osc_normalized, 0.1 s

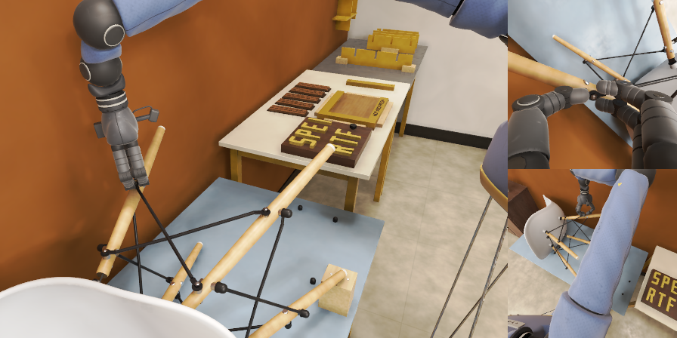R 906 -255 397, -12 4 -99, -25 97 7, 9, tips 0 -16 158, 15 15 160, -15 15 160. Base. Camera 686 528 889, -5 -86 -51, -100 6 0

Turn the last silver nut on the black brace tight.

[0.002, 0.005, -0.001, 0.000, 0.000, 0.000, 0.89, 0.000, 0.000, 0.000, 0.000, 0.000, 0.000, 0.000, 0.000, 0.000, 0.000, 0.000, 0.000]
